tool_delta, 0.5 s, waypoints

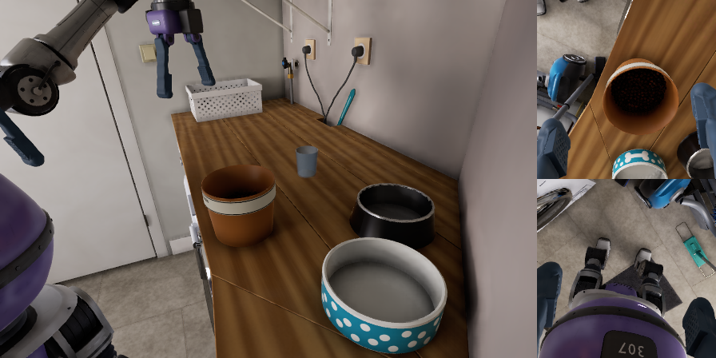R -322 122 280, 0 100 0, -51 0 -86, 100. L -157 92 577, 0 100 0, 51 0 86, 100. Camera 398, -3 46 89, 100 6 0

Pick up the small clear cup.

L499515504497498502500
